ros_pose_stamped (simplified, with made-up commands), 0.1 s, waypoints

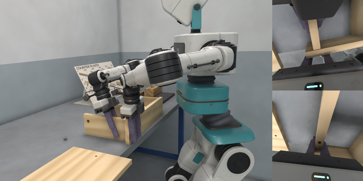R 433 89 27, -30 15 -94, -47 -89 1, 18. L 353 120 22, -8 -16 -98, -46 -87 17, 36. Base. Camera 387 1010 420, -4 -98 -21, -100 5 -3
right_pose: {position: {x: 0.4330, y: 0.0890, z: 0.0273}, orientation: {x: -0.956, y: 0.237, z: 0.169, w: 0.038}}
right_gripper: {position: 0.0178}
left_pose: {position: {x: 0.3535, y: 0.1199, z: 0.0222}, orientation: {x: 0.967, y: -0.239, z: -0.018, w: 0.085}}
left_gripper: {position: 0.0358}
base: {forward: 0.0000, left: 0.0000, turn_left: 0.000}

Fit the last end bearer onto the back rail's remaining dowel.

right_pose: {position: {x: 0.4334, y: 0.0887, z: 0.0283}, orientation: {x: -0.956, y: 0.236, z: 0.167, w: 0.039}}
right_gripper: {position: 0.0439}
left_pose: {position: {x: 0.3525, y: 0.1195, z: 0.0221}, orientation: {x: 0.967, y: -0.240, z: -0.020, w: 0.084}}
